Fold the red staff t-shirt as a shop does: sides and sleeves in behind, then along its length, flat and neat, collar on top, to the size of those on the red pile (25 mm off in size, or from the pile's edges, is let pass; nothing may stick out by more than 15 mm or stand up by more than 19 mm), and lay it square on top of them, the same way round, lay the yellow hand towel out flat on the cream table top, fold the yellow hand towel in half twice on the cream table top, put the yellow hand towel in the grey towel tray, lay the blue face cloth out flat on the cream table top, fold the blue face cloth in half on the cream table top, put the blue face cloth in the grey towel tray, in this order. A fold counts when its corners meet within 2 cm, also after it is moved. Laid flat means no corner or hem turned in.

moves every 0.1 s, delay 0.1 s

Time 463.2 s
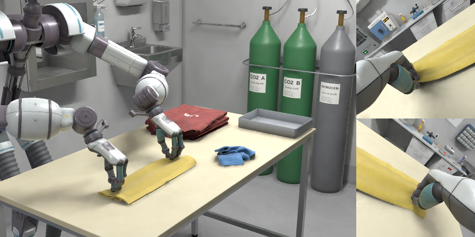C517 R450684655502600498579497439000t519553652i530563655m506561654e316613645 L497684728507600496415508552000t521454653i529433654m506436654e473631861

R518501485 L519500484
R518501484 L519501484
R519501484 L519501485
R519501484 L519500484
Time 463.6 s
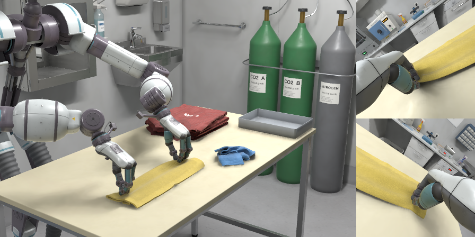C517 R458684649502600498579497439000t519553652i530563655m506561654e322614645 L505684721507600496415508552000t521454653i529433654m506436654e474631854

R519501484 L519500484
R519501484 L519501484
R519501484 L519501484
R519501485 L519500484
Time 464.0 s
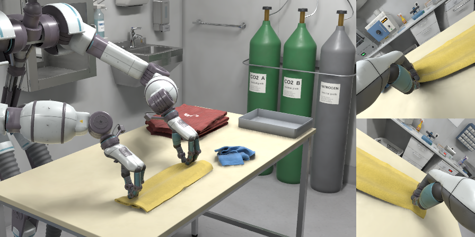C517 R466684642503600498579497439000t519553652i530563655m506561654e330614647 L513684715507600496415508552000t521454653i529433654m506436654e475631846

R519501485 L519500484
R519501485 L518500484
R518501484 L518501485
R517501485 L518501485
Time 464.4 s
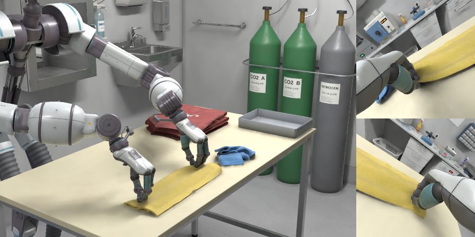C517 R474684635503600498579497439000t519553652i530563655m506561654e337615649 L522684708507600496415508552000t521454653i529433654m506436654e475630838

R517501486 L518501485
R517501486 L517501486
R517501486 L516501486
R517501486 L516501486
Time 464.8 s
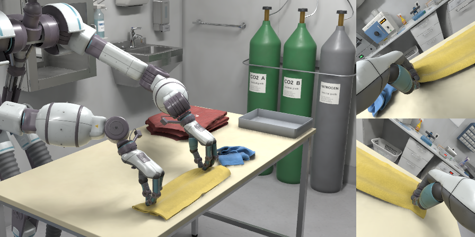C517 R482684629503600498579497439000t519553652i530563655m506561654e345615651 L529684701507600496415508552000t521454653i529433654m506436654e475629830

R516501487 L516501487
R514501487500500500500 L515501488
R514501489 L514500488
R514501489 L514500489
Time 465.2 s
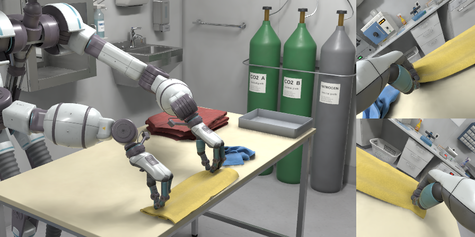C517 R489684623502600498579497439000t519553652i530563655m506561654e353614654 L536684696507600496415508552000t521454653i529433654m506436654e474628823

R513501490 L513501489
R512501489 L512501490
R511501491 L510501490
R510501492 L510501492
